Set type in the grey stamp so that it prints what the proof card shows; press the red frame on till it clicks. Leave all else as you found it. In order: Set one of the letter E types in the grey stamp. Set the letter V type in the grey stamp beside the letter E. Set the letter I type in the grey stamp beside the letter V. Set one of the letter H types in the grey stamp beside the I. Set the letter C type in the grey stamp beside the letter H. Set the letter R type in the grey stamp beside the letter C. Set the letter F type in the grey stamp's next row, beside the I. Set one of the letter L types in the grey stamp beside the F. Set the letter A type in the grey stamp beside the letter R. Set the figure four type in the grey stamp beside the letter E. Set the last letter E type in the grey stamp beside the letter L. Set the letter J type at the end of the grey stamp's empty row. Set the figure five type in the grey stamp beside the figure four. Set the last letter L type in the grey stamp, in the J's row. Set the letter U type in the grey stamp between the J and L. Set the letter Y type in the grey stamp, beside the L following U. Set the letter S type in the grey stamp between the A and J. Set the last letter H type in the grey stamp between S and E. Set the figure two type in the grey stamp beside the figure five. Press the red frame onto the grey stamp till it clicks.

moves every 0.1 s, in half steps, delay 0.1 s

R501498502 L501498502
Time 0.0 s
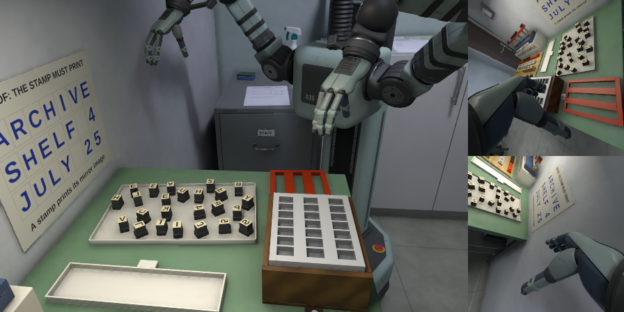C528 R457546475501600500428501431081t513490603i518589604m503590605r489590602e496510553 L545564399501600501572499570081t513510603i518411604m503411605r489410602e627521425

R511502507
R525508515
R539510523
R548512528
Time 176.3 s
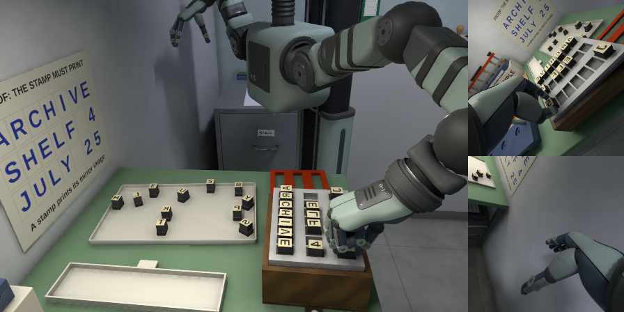C528 R468544516501600500407500464081t513490603i518589604m503590605r489590602e485492589 L535584336499600508599502487005t512472603i513448605m505463553r491464547e566523386

L502504502t500499500i500501500
L500502502t500501500i500499500
L500500502500500500500
Lt500501500
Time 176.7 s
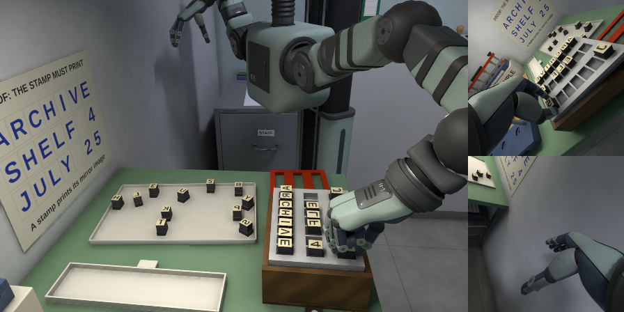C528 R468544516501600500407500464081t513490603i518589604m503590605r489590602e485492589 L535584336499600508599502487008t512474604i513446605m505463553r491464547e566523387

L501496504i500499500
L501486504t500505500i500495500
L501476504t500509500i500491500m500501504r500501504
L497466507500502500500i500494500m500501506
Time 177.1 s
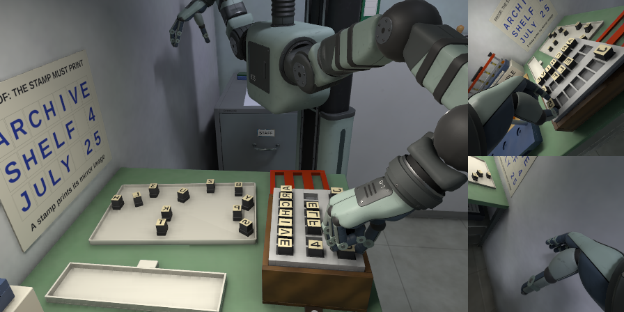C528 R467543515501600500407501464081t513490603i518589604m503590605r489590602e485492589 L535583336499600508599502487012t512477604i513443605m505463553r491464547e566522387

L488464512500504500500m500501506r500501505
L470474526498510500500t501501501m500500505r500501504
L448486540498518500500r500501504e456452514
L426494554498526500500m500500502e445444520
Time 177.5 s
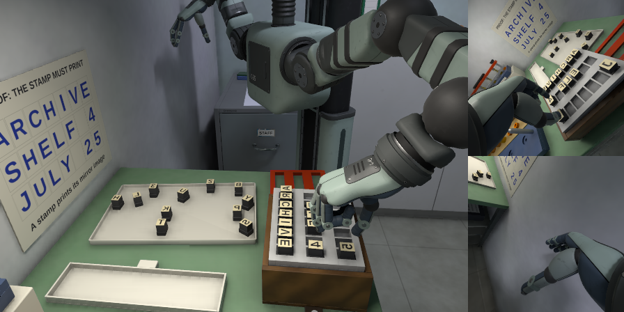C528 R468543515500600500407500464081t513490603i518589604m503590605r489590602e485492589 L530577339499600507598502481020t512484604i513438605m505464560r491466553e564520387

L412498563498530500500e440442525
L405500568498532500500e436450528
L401500571498534500500e438460528
L401498573498534500500e434470526
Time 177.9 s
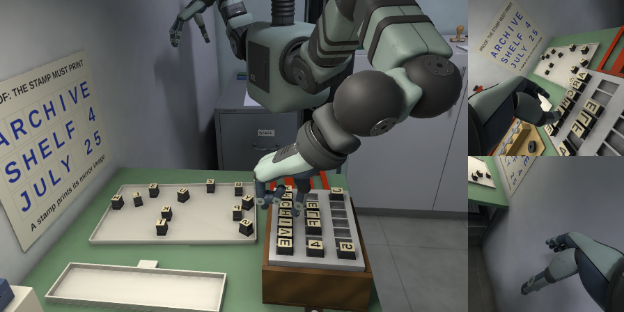C528 R467544516501600500407500464081t513490603i518589604m503590605r489590602e485492589 L511577352501600506591502459020t513483605i513438605m505464562r491467555e551508393

L401498573496534501500e429480523
L403498570496534501500
L403498570498534502500
L403498572498534502500
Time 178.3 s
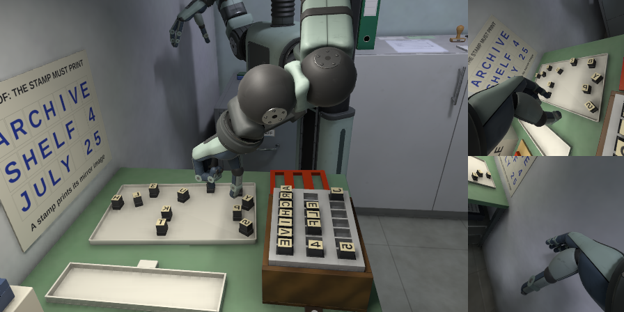C528 R467544516501600500407500464081t513490603i518589604m503590605r489590602e485492589 L490577367502600503578501438020t513483605i513438605m505464562r491467555e536503398

L403500570498534502500e448504516
L401508571498534502500e445514512
L403518570498532502500e437524509
L405536570498532502500
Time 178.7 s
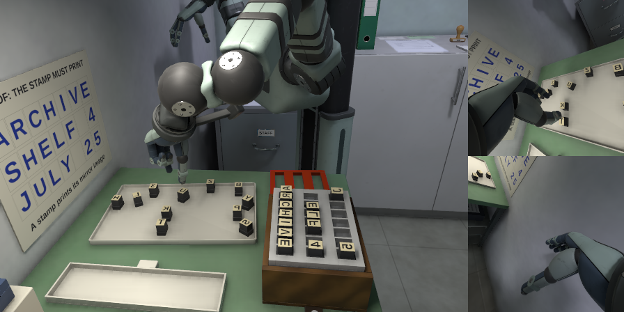C528 R468543516501600500407500464081t513490603i518589604m503590605r489590602e485492589 L468578382501600502560501420020t513483605i513438605m505464562r491467555e524504401

L409552567498532502500
L421560557498528502500
L439558546498520502500
L465542529498512502500
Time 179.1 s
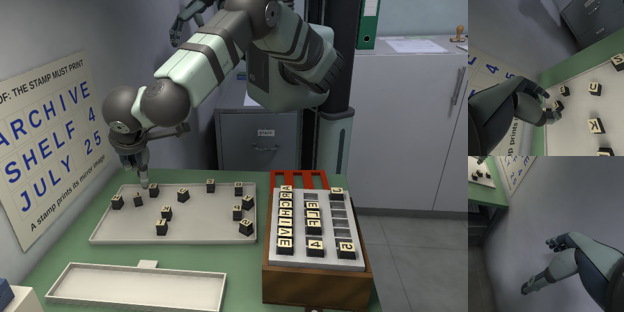C528 R467544516501600500407501464081t513490603i518589604m503590605r489590602e485492589 L450589394501600500541500409020t513483605i513438605m505464562r491467555e508514403

L482526515500506502500
L495510507500502502500
L500502502
hold
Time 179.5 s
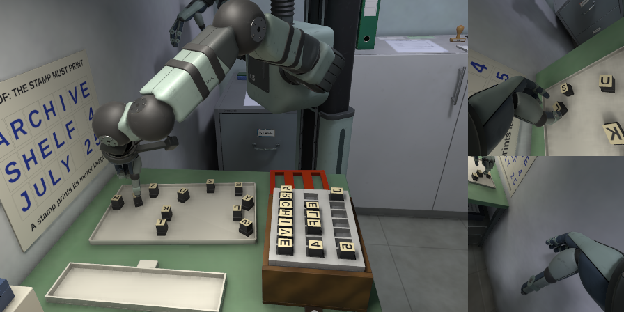C528 R468543516501600500407500464081t513490603i518589604m503590605r489590602e485492589 L446595397500600500537500407020t513483605i513438605m505464562r491467555e503520404

hold
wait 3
L500508500500498500500t500496500i500502501
L498518498500494500500t500492500i500506501
L500524498t500490500i500509500
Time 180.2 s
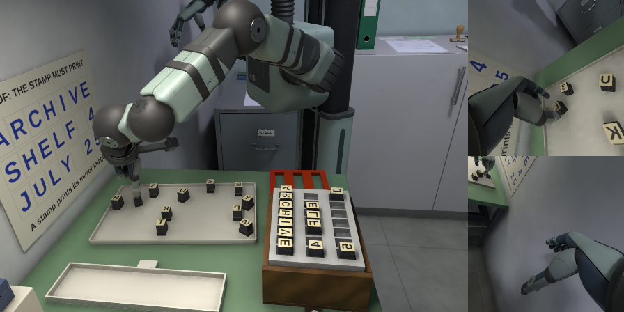C528 R467543516501600500407500464081t513490603i518589604m503590605r489590602e485492589 L446595397500600500538500407019t513482605i513438605m505464562r491467555e503520404

L502522502t500495500
L503512504t499496500i500507500
Lt500498499i500503499
Lt501493498i501506498m500499499r500500499
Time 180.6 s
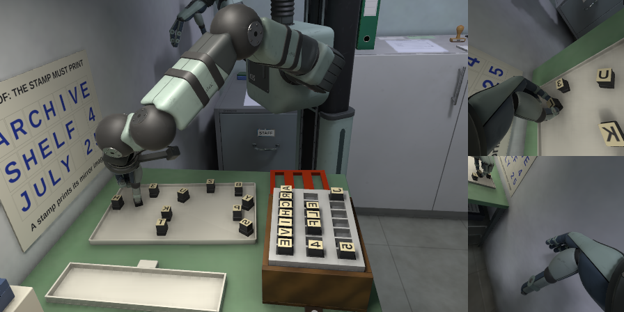C528 R467544516501600500407500464081t513490603i518589604m503590605r489590602e485492589 L445599397500600500540500408007t512475605i513446606m505464562r491467555e501522404

Lt501489496i501509496m500500498r500500497
Lt501488497i501510497m500500497
Lt501489497i502510497r500500498
L500490502m500500497r500500498
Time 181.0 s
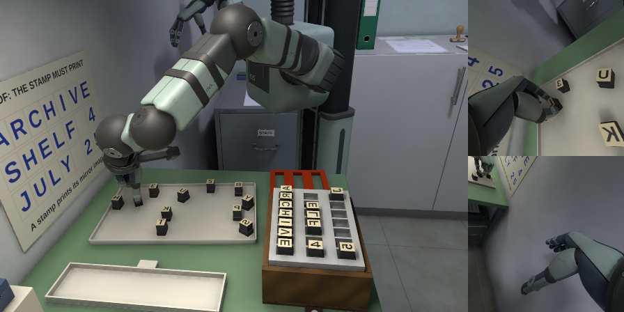C528 R467544516501600500407500464081t513490603i518589604m503590605r489590602e485492589 L445600397500600500540500408006t513474604i513447605m505464559r491466553e501522404

L502476502r500500498
L506452499m500500497r500500498
L514432497498496500500
L531420490498490500500m500500498r500499498
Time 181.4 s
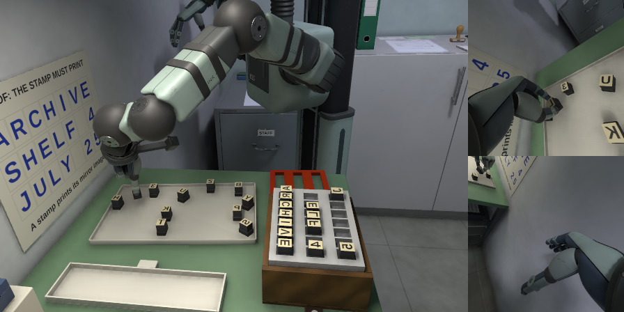C528 R467544516501600500407501464081t513490603i518589604m503590605r489590602e485492589 L446593396500600500540500408006t513474604i513447605m505463556r491466550e503520404

L549418481500484498500m500500498r500499498
L572432471500478500500
L591452461500472500500
L600474457500468500500t502489497m500499499r500499499
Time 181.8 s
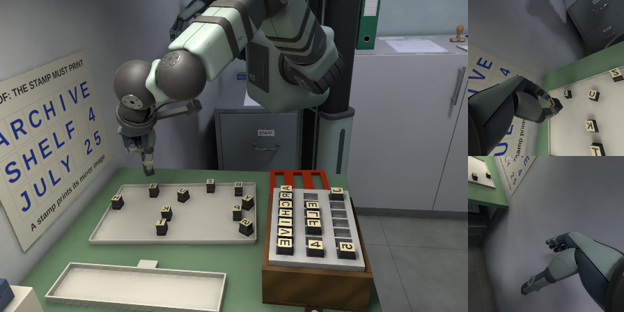C528 R467544516501600500407501464081t513490603i518589604m503590605r489590602e485492589 L458578391500600499552500415006t513474604i513447605m505463554r491465548e513506406

L604490457500468500500
L606498456500468500500
L606498454500466500500
L606498454500466500500
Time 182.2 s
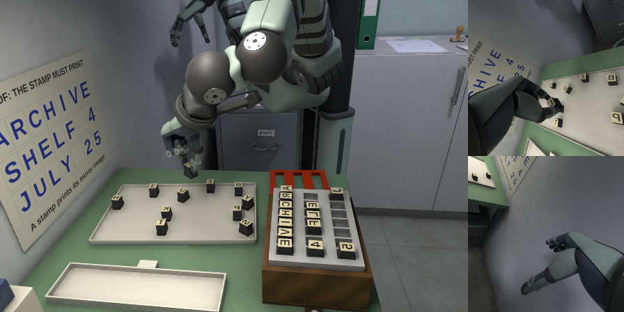C528 R467544516501600500407501464081t513490603i518589604m503590605r489590602e485492589 L480576382500600500571500430006t513473604i513447605m505463553r491465548e526496409

L606498456500468500500
L604498457500468498500
L604498457500466498500e535498494
L606498456500466500500e535504490
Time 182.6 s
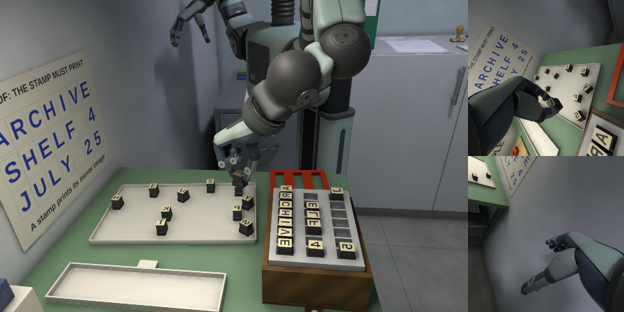C528 R468543516501600500407500464081t513490603i518589604m503590605r489590602e485492589 L502576372500600500586500449006t513473604i513447605m505462553r491465548e537493409

L604498457500468500500
L604498457500468500500
L600498457500468500500
L585498464500474498500
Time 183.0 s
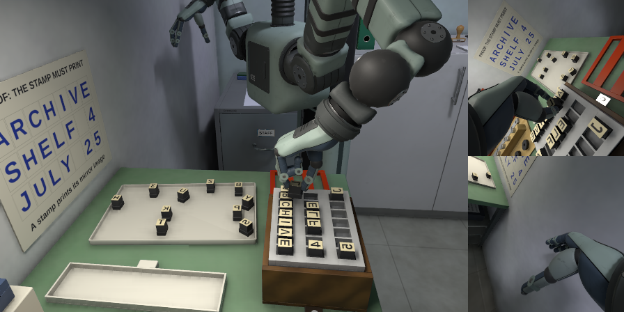C528 R468544516501600500407501464081t513490603i518589604m503590605r489590602e485492589 L525576362499600500596501472006t513473604i513447605m505462553r491465548e547493407

L566498474500480498500e524512487
L544500484500486498500e508510488
L525504491500492500500
L510512498498496500500
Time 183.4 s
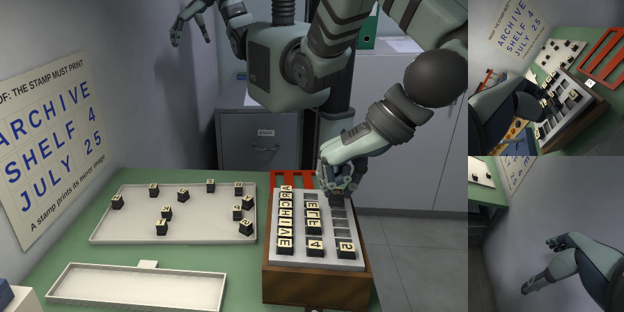C528 R468543515501600500407500464081t513490603i518589604m503590605r489590602e485492589 L537576357500600500599500486006t513473604i513447605m505462553r491465548e554496404

L504518501
L502518502
L500514502
hold
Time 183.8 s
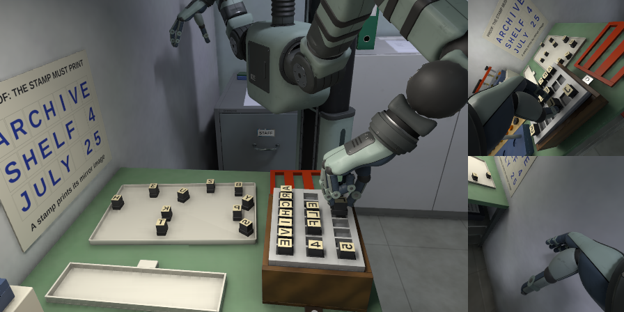C528 R467544516501600500407500464081t513490603i518589604m503590605r489590602e485492589 L538579356500600500599500487006t513473604i513447605m505462553r491465548e554497403

hold
hold
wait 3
L499498504
hold
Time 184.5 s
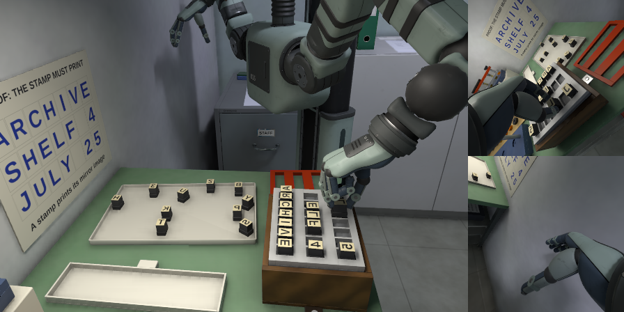C528 R468544515501600500407500464081t513490603i518589604m503590605r489590602e485492589 L538580356500600500599500487006t513473604i513447605m505462553r491465548e554497402

hold
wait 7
L500494502
L500490502
L500490502504500499500
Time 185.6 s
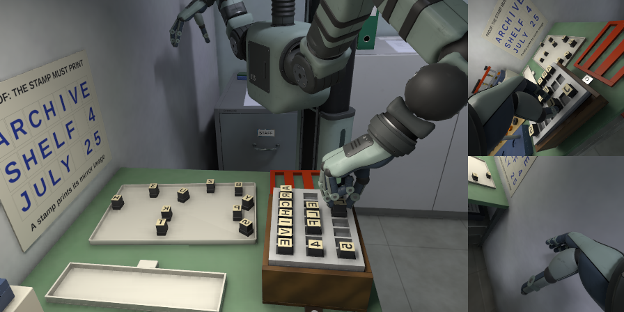C528 R468544515501600500407500464081t513490603i518589604m503590605r489590602e485492589 L538580357500600500599500487006t513473604i513447605m505462553r491465548e554497402

L502492500508500501500
L502494500510500500500
L504496497508500501500
hold
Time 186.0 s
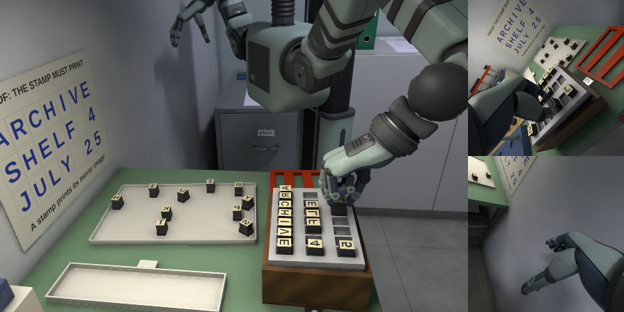C528 R467544515501600500407501464081t513490603i518589604m503590605r489590602e485492589 L538579356500600505599500486006t514473604i513447605m505462553r491465548e556498401

L500498502502500500500
hold
hold
hold
